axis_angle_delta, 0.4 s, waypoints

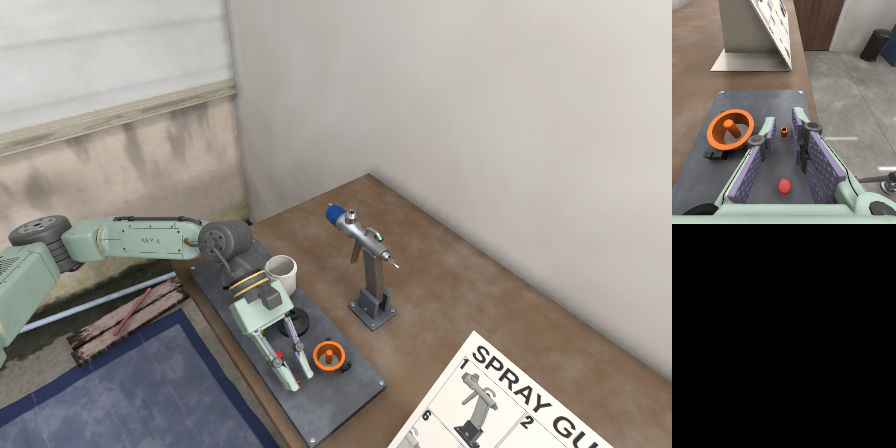R 620 -110 867, 6 -82 -57, -100 -8 0, 20. Base. Camera 479 -380 1466, 45 60 -67, 83 -56 5

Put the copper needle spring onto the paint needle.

position: 0.0 0.0 0.0; rotation: 0.96 0.04 0.29 0.1; gripper: 0.7
base: 0.0 0.0 0.0
